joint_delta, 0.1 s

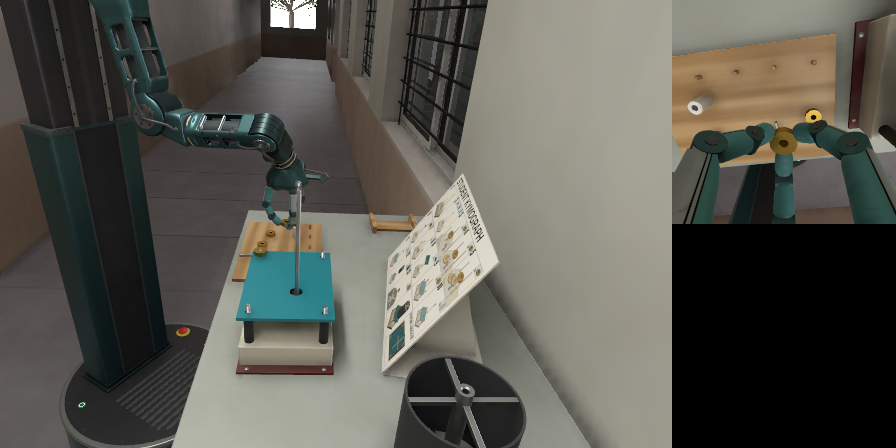R joints -13 6 89 38 -83 107, 409 145 126, -1 0 -100, -8 -100 0, 22, tips 0 -19 152, 16 9 152, -17 10 153. Torso joints 809. Base. Camera 954 -629 586, -42 80 -44, 87 49 6

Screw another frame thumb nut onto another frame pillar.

R546563449497498513485t500508496i489493494m512493494 B500500500
